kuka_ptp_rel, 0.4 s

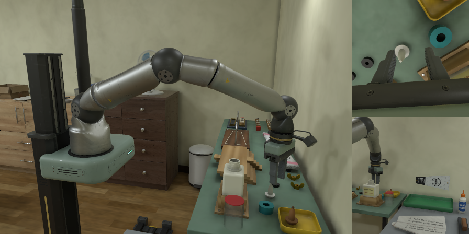R joints 20 62 40 66 -39 65 -128, 702 -6 91, 0 0 -100, -54 -84 0, 44. Torso joints 512. Camera 577 -810 466, -24 94 -23, 97 25 0

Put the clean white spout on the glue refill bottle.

PTP_REL {A1 -1.60, A2 -0.79, A3 0.46, A4 2.95, A5 -0.87, A6 -1.49, A7 1.98}
